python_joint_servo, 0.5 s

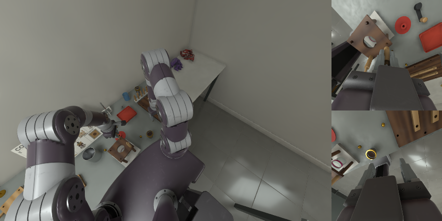R joints 26 13 49 108 3 10 -15, 309 -307 240, 0 1 -100, -24 -97 -1, 70. L joints -32 35 28 90 -1 27 80, 401 -25 250, 0 0 -100, 73 -68 0, 17. Torso joints 884. Base. Head -48 58. Camera -12 -53 965, 36 -39 -85, -74 -67 0
right.servo_j([0.450, 0.236, 0.850, 1.882, 0.058, 0.174, -0.263])
right.gripper.move(0.070)
left.servo_j([-0.563, 0.605, 0.490, 1.576, -0.014, 0.467, 1.396])
left.gripper.move(0.017)
torso.move(0.884)
base.move(0.000, 0.000, 0.000)
head.move(-0.832, 1.012)

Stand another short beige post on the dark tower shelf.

left.servo_j([-0.559, 0.668, 0.511, 1.543, -0.016, 0.416, 1.394])
left.gripper.move(0.000)
